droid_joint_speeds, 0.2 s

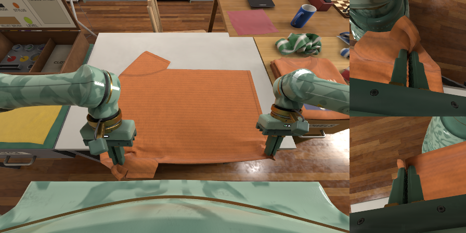R joints 67 68 -83 120 140 -122 96, 265 -308 830, -61 1 -79, 2 100 0, 3. L joints 76 45 -85 137 137 -115 130, 228 155 883, -49 1 -87, 1 100 0, 5. Torso joints 273. Base. Head 0 63. Camera 156 0 1287, 45 0 -89, 0 -100 0

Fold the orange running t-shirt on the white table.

[0.17, -0.17, -0.09, -0.28, 0.33, -0.24, 0.07, 1.00, 0.14, -0.06, 0.01, -0.38, 0.28, -0.10, -0.25, 0.94, 0.000, 0.000, 0.000, 0.00, 0.00, 0.00]
